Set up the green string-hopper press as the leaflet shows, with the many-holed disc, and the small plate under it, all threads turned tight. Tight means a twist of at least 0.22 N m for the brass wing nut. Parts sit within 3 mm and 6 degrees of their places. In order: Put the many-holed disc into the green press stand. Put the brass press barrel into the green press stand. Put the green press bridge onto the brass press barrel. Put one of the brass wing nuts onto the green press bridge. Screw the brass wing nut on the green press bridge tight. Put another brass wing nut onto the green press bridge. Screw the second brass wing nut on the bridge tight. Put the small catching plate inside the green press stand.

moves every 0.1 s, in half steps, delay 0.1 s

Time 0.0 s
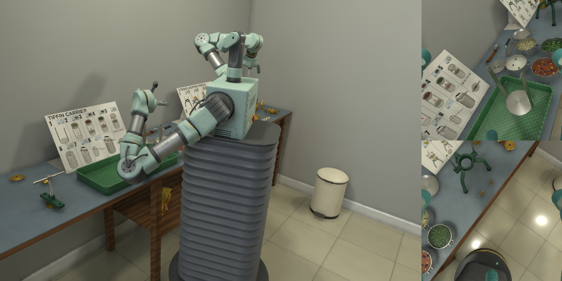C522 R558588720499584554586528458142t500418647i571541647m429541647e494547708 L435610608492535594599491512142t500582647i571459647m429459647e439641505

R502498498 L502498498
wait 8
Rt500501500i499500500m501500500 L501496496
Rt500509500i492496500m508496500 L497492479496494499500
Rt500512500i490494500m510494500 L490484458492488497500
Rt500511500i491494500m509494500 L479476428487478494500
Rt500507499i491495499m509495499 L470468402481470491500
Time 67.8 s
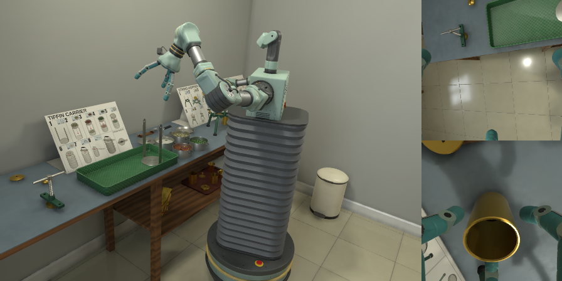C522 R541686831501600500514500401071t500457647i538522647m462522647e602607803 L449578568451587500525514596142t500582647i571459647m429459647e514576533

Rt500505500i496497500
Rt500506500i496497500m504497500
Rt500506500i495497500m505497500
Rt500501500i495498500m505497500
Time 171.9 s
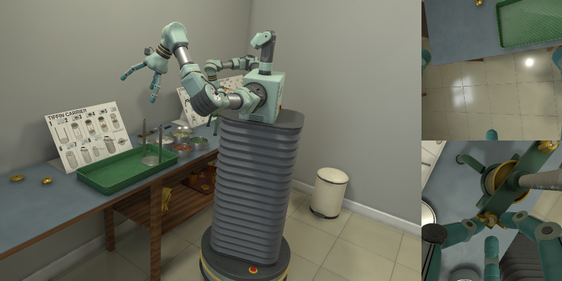C522 R517645780520596519581495441021t500482646i520508648m485508647e573581790 L438578558451587501527514595142t500582647i571459647m429459647e501576521

R503498509505522505500i483502494
hold
Rt500497501i483502494
hold
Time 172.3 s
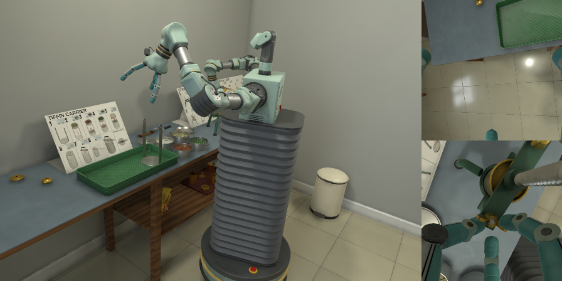C522 R517645780520596519575498433020t500483646i518509647m485508647e573582790 L438578558451587501527514595142t500582647i571459647m429459647e501576521

R505496505i483501494
Rt500496502
Ri482501493
R505496505500492498500
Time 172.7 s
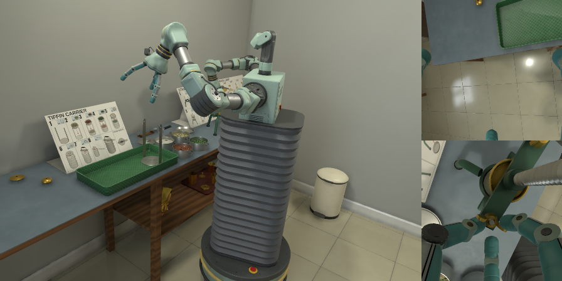C522 R517644780520596519574498433020t500483646i517509647m485508647e573582790 L438578558451587501527514595142t500582647i571459647m429459647e501576521

R507496505497478495500
R509488505493456491500t500495501i482501493
R510474503490440488500
R509444505490440488500
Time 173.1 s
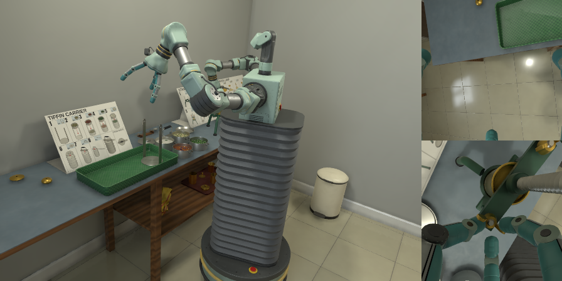C522 R518644781520596519582494444019t500482647i514510646m485508647e573581790 L438578558451587501527514595142t500582647i571459647m429459647e501576521

R508412503493454491500i487499494
R509384505492472499500i494498497
R512364512489486506500t500503499i510498504
R526358528481494515500i514499505
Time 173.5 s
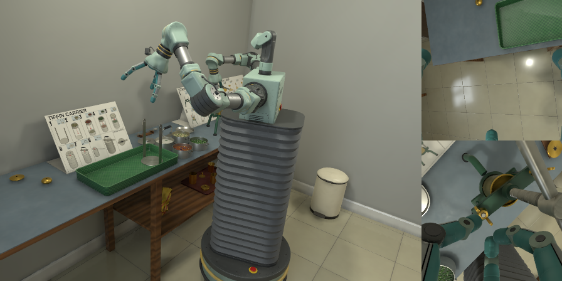C522 R519631782518596519593489466017t500478648i501510641m485508647e575576790 L439578558451587501527514595142t500582647i571459647m429459647e501576521

R539360547474496524500t500503499i512499504
R560392570469496532500
R577436591464496535500i503500501
R580502597464496535500
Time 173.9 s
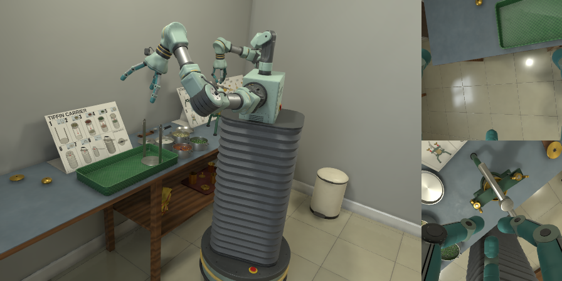C522 R524611788505600506595497469019t500481647i515509646m485508647e586572789 L438578558451587501527514595142t500582647i571459647m429459647e501576521

R573560590464496535500
R556606569469496532500
R541630549475496529500
R526624528483498520500
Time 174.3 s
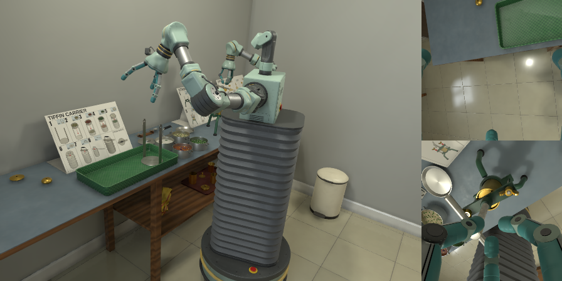C522 R534620801487598487595509471020t500482646i515509646m485508647e602587789 L439578558451587501527514595142t500582647i571459647m429459647e501576521

R516604513
R509568505
R504538501
hold
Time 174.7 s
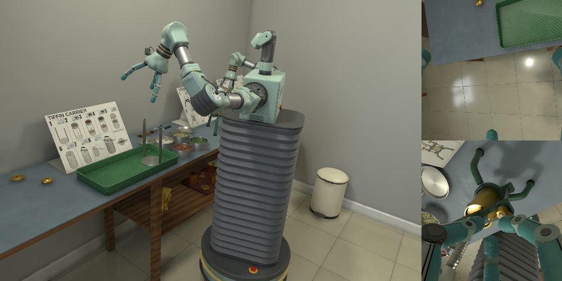C522 R536637804481596481595513471020t500482646i515509646m485508647e610597787 L439578558451587501527514595142t500582647i571459647m429459647e501576521

R502502498
hold
hold
R502510498498504500500
R500524498498510500500
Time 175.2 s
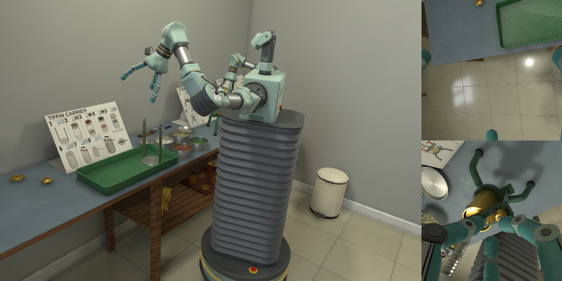C522 R536637804481596481595513471020t500482646i515509646m485508647e610597787 L439578558451587501527514595142t500582647i571459647m429459647e501576521

R500534498496516497500
R500534498497520495500
R502524500495526495500
R502514500493534493500
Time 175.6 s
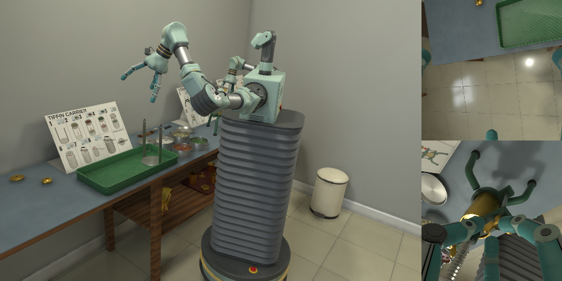C522 R536643804481596481592511461020t500482646i515509646m485508647e611598787 L439578558451587501527514595142t500582647i571459647m429459647e501576521

R504506501493540493500
R504500501491544493500
R504498501491544493500
R504498501491546491500
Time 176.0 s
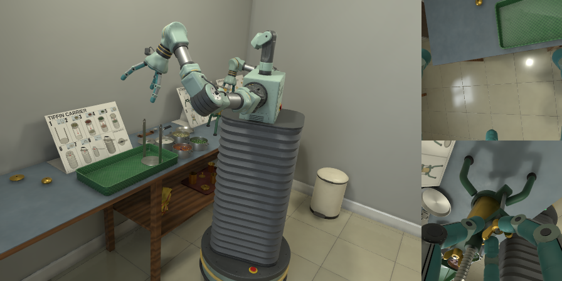C522 R536644804480596481583506444020t500482646i515508646m485509647e611598787 L439578558451587501527514595142t500582647i571459647m429459647e501576521

R504498501491546491500
R504498501491546491500
R504498501491544493500i499502500
R506498501491544493500i499503500
